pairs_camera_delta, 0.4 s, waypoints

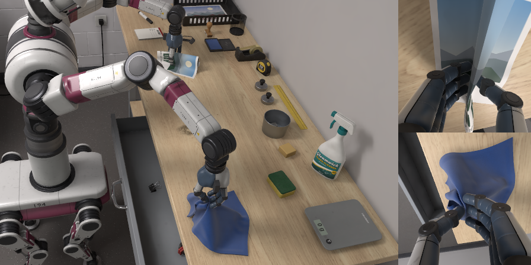R 31 203 1264, -10 73 68, 98 -3 17, 2, tips 0 -8 145, 23 7 146, 0 12 148, -23 7 145. L -127 -355 1995, -11 73 67, -17 65 -74, 4, tips 0 24 144, 23 3 145, 0 2 146, -23 3 146. Camera 2029, 11 -73 -68

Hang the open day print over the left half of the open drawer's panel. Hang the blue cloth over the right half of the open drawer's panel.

R: position x=-57 y=-53 z=-53 rotation rx=+0.5 ry=-5.6 rz=-4.5 grip=-2 thumb thumb_x=+0 thumb_y=+5 thumb_z=-2 index index_x=+0 index_y=+0 index_z=+0 middle middle_x=+0 middle_y=-8 middle_z=-3 ring ring_x=+0 ring_y=+0 ring_z=+0 | L: position x=+3 y=-27 z=-29 rotation rx=+0.1 ry=-0.4 rz=-0.3 grip=-3 thumb thumb_x=+0 thumb_y=-2 thumb_z=+0 index index_x=+0 index_y=+1 index_z=+0 middle middle_x=+0 middle_y=+1 middle_z=+0 ring ring_x=+0 ring_y=+1 ring_z=+0
